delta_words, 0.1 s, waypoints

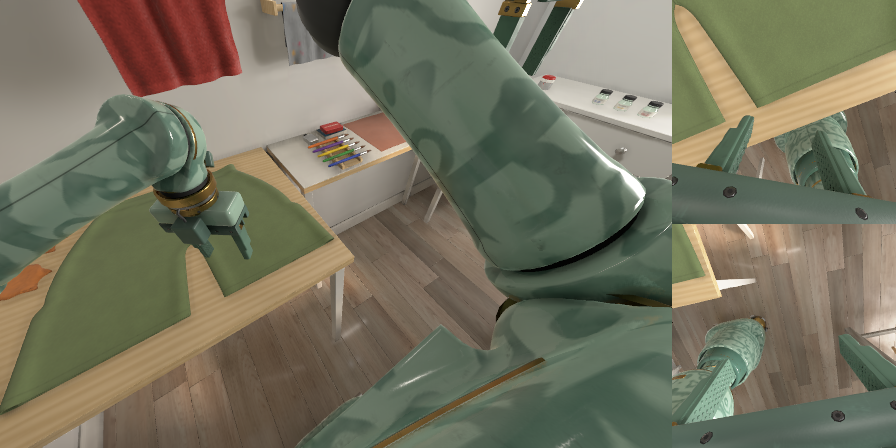R 247 96 370, 0 100 0, 82 0 57, 110. L -194 331 228, 0 100 -1, 100 0 -6, 62. Base. Head -34 49. Camera 1269, 0 75 66, 100 0 0

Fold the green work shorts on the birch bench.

R right 0 L left 16 down 31 away 13 tipaway 1 cw 6 B500500500 E504499
